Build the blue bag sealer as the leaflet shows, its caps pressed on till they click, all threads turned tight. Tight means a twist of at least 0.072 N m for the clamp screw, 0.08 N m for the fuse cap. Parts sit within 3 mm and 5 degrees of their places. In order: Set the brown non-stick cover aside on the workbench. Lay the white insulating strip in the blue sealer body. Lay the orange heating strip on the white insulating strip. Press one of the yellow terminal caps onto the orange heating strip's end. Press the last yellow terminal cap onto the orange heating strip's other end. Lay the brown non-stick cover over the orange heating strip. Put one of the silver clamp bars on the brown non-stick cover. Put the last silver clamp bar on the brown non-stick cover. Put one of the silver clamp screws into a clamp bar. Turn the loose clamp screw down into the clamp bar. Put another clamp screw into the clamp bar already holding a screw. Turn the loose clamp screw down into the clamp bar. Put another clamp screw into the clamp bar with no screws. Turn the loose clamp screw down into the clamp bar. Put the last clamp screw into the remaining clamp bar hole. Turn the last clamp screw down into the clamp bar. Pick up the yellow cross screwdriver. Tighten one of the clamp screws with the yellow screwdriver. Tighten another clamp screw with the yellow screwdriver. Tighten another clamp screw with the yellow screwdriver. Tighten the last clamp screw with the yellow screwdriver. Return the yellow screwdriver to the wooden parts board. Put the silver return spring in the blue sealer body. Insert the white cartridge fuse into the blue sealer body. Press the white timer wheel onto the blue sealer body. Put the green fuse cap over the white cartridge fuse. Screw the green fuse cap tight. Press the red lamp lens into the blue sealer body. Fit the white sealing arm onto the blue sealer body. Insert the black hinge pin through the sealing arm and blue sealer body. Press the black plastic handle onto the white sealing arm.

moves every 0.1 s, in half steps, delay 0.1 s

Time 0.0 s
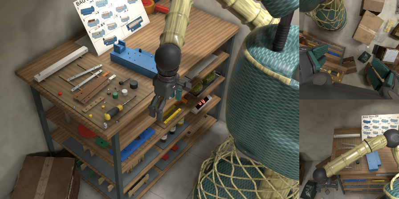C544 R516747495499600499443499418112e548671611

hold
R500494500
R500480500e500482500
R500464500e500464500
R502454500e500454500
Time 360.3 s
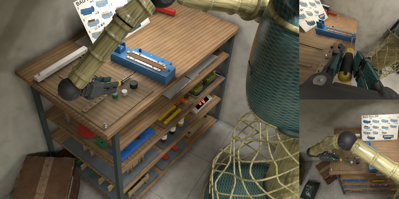C544 R461768549555550567577500436032e511662555

R500484500e496482499
R500494500
R500498500502500500500
hold
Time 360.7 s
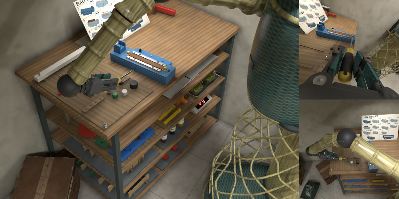C544 R461765549555550567577501436032e511658555

hold
hold
R507494504495496503500
R514486510490490508500
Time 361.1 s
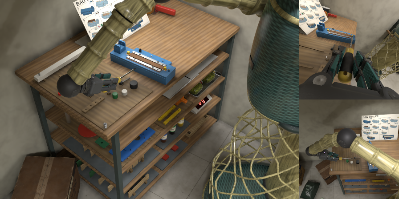C544 R461764549555550567577501436032e511658555

R528472521480480515500
R539462533470470521500
R548456545464464522500
R554456555460462521500e571352601
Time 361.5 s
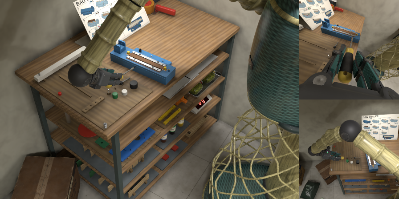C544 R466760553539564566586501448032e518638560

R553458567456462518500e574366632
R553460577455460515500e579382650
R551464591452458510500e593394639
R548466603449458508500e604404627
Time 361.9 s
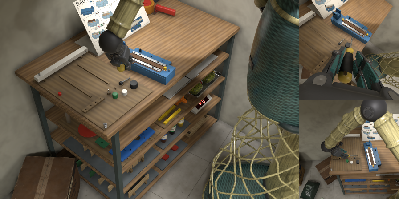C544 R476751568511586550597502476032e533609586

R539472605451460504500e596430634
R526480600456464501500e577464645
R517488597461466498500e562492654
R507490595464468495500e552516662
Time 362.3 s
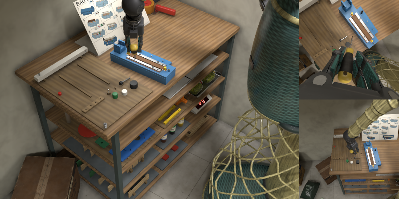C544 R485745592497599513600501508032e556594624

R504494592467470494500e545536662
R502498591467470492500e541552655
R494502597466468489500e533568647
R483506607462464486500e519580629
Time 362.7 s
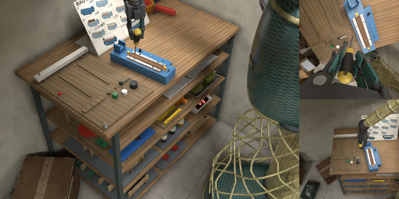C544 R486744610502600491596501528032e563601651

R477514606461464484500e500588605
R475524591467466485500e484596587
R479534565476474488500e474588563
R487548534487486493500e469566533
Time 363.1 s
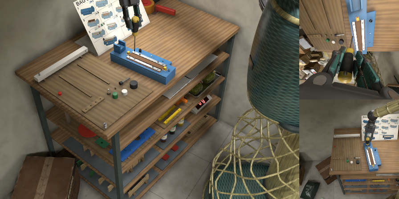C544 R481747632519592466586501551032e564620675

R495550511495494497500
R500538500
R500520498
R500508498
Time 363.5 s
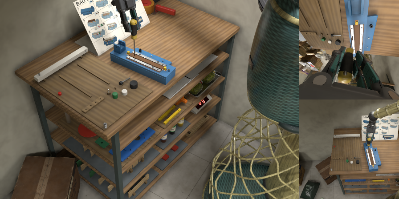C544 R479757638525589462582501557032e558631680

hold
hold
hold
hold
R500500498
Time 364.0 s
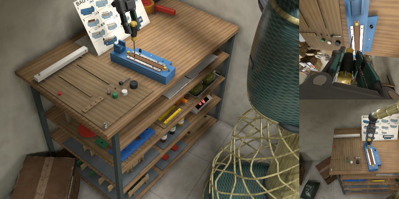C544 R479758638525589462582501557032e558631680

R499504498
R499506498
R499506498
R500508500
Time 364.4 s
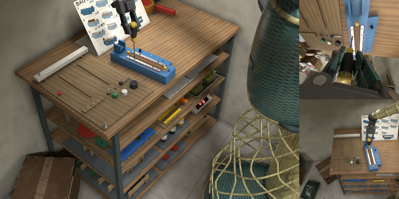C544 R479759637525589462582501557032e557632680

R500510500
R500508498
R500506500
hold
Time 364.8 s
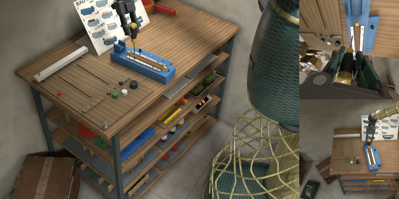C544 R479760637526589462582501557032e556633680

hold
R500506500502508500500
R504506501502520500500
R508506502502540500500
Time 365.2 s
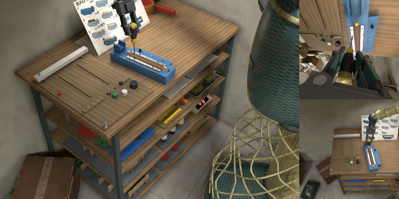C544 R479760638524589461585500553032e557633680

R512506503502560500500
R514506503502574500500
R514506502502582500500
R515506498500586498500e539448485
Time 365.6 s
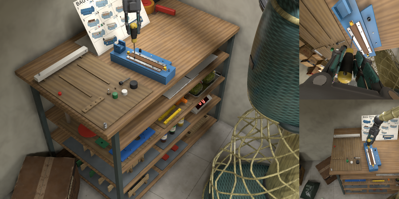C544 R482760638499589454600502502032e568627684

R516506496501588496500
R514506493501588496500
R514506493501586496500
R513506491499586496500
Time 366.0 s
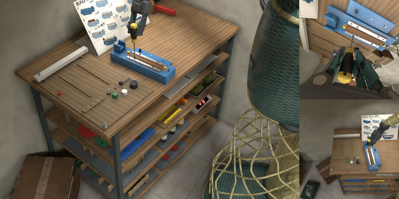C544 R485760637473588461586503448032e573617680

R511506488499586496500
R510506486499586496500
R508506485497586495500
R506504485497580495500
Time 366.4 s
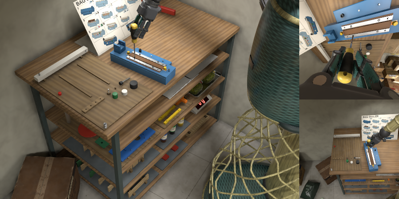C544 R486761634455588484538502408032e570606666

R503504486499568496500e451472409
R502504490499548498500e465484435
R503504495497530497500e477492459
R502504499495516497500
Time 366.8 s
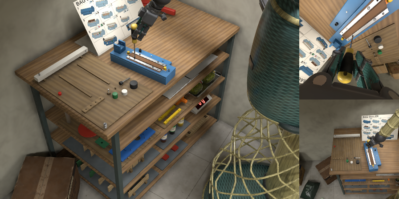C544 R487761632453588504495503400032e562600648

R502504499497506497500
hold
R500504498
hold
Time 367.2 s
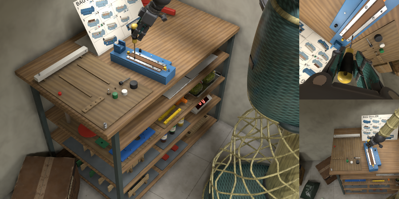C544 R487761632453588506491502400032e561600646

hold
R501504496498508500500
R500504494498520500500
R498504491499538498500
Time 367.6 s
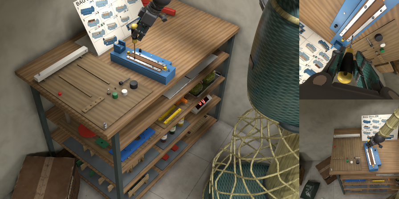C544 R487761631454588509484501401032e559599642

R497504489499552498500
R495504486498560500500
R495504488498560500500
R496504493496546501500
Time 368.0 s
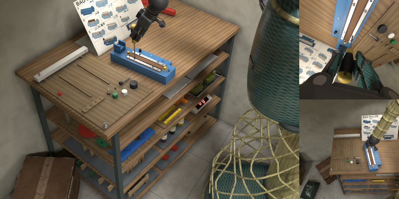C544 R486761629460589524451502413032e552597623

R497504495498530501500
R500504498498516501500
R500504500
hold
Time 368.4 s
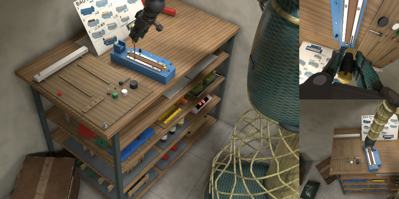C544 R486761628465588531436502423032e547597605

hold
hold
R500502500498492500500e508500541
R501500502498484500500e517498564
